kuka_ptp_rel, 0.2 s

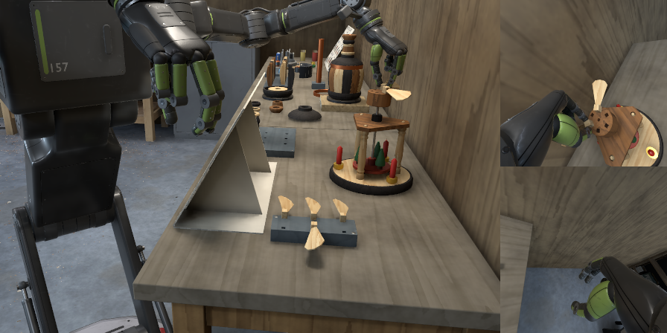R joints 101 21 -84 97 -112 81 -116, 523 5 320, 0 1 -100, 97 23 0, 45, tips 15 17 124, 24 77 126, 6 77 125, -10 40 66, -22 40 59. L joints 111 114 -91 88 86 -70 -10, 284 689 259, 0 1 -100, -95 -31 0, 2, tips 14 -33 124, 16 -58 127, 7 -44 67, -10 -41 59, -22 -40 54. Torso joints 453. Base. Camera 1004 -238 464, -76 54 -36, 57 82 1

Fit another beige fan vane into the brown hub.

R: GRIP(44.8)
L: PTP_REL {A1 -0.01, A2 -0.13, A3 0.21, A4 -0.25, A5 0.05, A6 -0.19, A7 -0.15}
L: GRIP(7.6)
L: SET_thumb({thumb_x 0.2, thumb_y 3.5, thumb_z 0.0})
L: SET_index({index_x -0.7, index_y -3.7, index_z 0.3})
